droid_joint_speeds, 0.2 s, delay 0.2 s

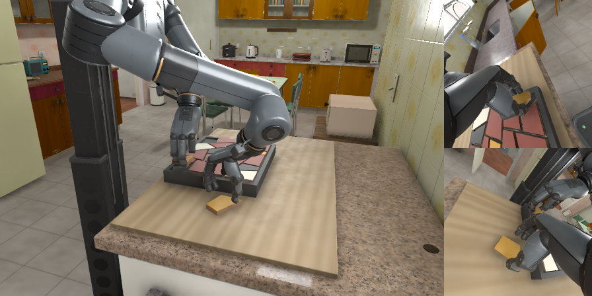R joints 17 73 -38 94 104 -91 -125, 373 -405 52, -1 1 -100, -76 65 1, 59, tips 17 9 123, 27 84 125, 6 85 125, -13 40 67. L joints 39 -5 -82 92 31 -67 10, 254 -284 81, 0 11 -99, -1 99 11, 26, tips 17 -24 123, 25 -63 124, 6 -70 124, -14 -42 56. Torso joints 922. Base. Camera 406 -1057 414, -5 93 -36, 100 6 2

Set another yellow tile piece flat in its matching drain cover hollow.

[-0.01, -0.06, -0.04, -0.07, -0.05, 0.03, -0.05, 0.39, 0.000, 0.000, 0.000, 0.000, 0.000, 0.000, 0.000, 0.000, 0.000, 0.000, 0.000, 0.000, 0.08, -0.04, -0.12, -0.07, -0.05, 0.03, 0.26, 0.88, 0.000, 0.000, 0.000, 0.000, 0.000, 0.000, 0.000, 0.000, 0.000, 0.000, 0.000, 0.000, 0.006, 0.000, 0.000, 0.00]
